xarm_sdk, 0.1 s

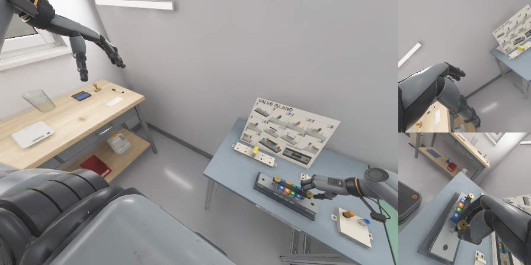R 537 -280 111, 1 -1 -100, 8 100 -1, 23, tips 15 27 123, 25 67 125, 6 65 124, -13 40 60. L 328 509 553, 0 0 -100, -100 0 0, 96, tips 17 13 122, 29 -106 123, 6 -107 125, -18 -107 121. Base. Camera 117 41 721, 58 35 -73, 51 -86 0
right.set_servo_cartesian([537.4, -280.4, 110.9, -179.7, 0.3, 175.2])
right.set_gripper_position(203)
right.move_thumb(15.5, 27.0, 123.3)
right.move_index(25.4, 67.4, 124.6)
right.move_middle(5.6, 65.5, 123.8)
right.move_ring(-13.2, 40.2, 60.4)
left.set_servo_cartesian([327.9, 508.9, 553.1, -179.9, 0.0, -90.0])
left.set_gripper_position(850)
left.move_thumb(16.9, 12.7, 121.9)
left.move_index(29.1, -106.0, 123.5)
left.move_middle(5.6, -106.9, 124.6)
left.move_ring(-18.0, -107.0, 121.0)
base.move(0.0, 0.0, 0.0)

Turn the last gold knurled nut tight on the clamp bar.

right.set_servo_cartesian([537.9, -278.9, 110.1, -179.6, 0.3, 204.8])
right.set_gripper_position(277)
right.move_thumb(16.4, 22.1, 123.3)
right.move_index(25.3, 71.0, 124.6)
right.move_middle(5.6, 70.3, 123.8)
right.move_ring(-13.2, 40.2, 63.4)
left.set_servo_cartesian([329.8, 508.9, 552.6, -180.0, 0.0, -90.0])
base.move(-0.1, 0.0, 0.0)
